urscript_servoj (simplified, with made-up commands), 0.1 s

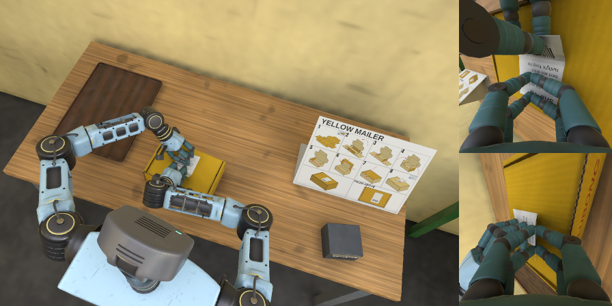R joints 66 -4 -93 95 21 -98 -83, 449 111 910, 71 -2 -71, -71 1 -71, 0, tips 19 -5 131, 19 6 130, -19 6 131, -19 -6 130. L joints 70 45 -82 84 108 -62 -61, 521 114 891, -1 -58 -81, 1 81 -58, 0, tips 19 -2 127, 19 -11 132, -19 -9 132, -19 -1 126. Torso joints 699. Base. Camera -40 -135 2085, 47 8 -88, 36 -93 10
right: servoj([1.1468, -0.0621, -1.6283, 1.6658, 0.3688, -1.7133, -1.4473])
right: rq_move(255)
right: set_thumb([0.019, -0.005, 0.131])
right: set_index([0.019, 0.006, 0.130])
right: set_middle([-0.019, 0.006, 0.131])
right: set_ring([-0.019, -0.006, 0.130])
left: servoj([1.2257, 0.7825, -1.4371, 1.4694, 1.8782, -1.0875, -1.0707])
left: rq_move(255)
left: set_thumb([0.019, -0.002, 0.127])
left: set_index([0.019, -0.011, 0.132])
left: set_middle([-0.019, -0.009, 0.132])
left: set_ring([-0.019, -0.001, 0.126])
set_torso([0.699])
set_base([0.000, 0.000, 0.0000])

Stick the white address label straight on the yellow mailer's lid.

right: servoj([1.1487, -0.0621, -1.6250, 1.6678, 0.3700, -1.7149, -1.4481])
right: set_thumb([0.019, 0.000, 0.129])
right: set_index([0.018, -0.001, 0.127])
right: set_middle([-0.020, -0.001, 0.128])
right: set_ring([-0.020, 0.002, 0.127])
left: servoj([1.2196, 0.7759, -1.4422, 1.4604, 1.8728, -1.0824, -1.0754])
left: set_thumb([0.019, -0.009, 0.124])
left: set_index([0.019, 0.017, 0.117])
left: set_middle([-0.019, 0.017, 0.117])
left: set_ring([-0.019, -0.013, 0.119])
set_base([0.000, 0.000, 0.0002])
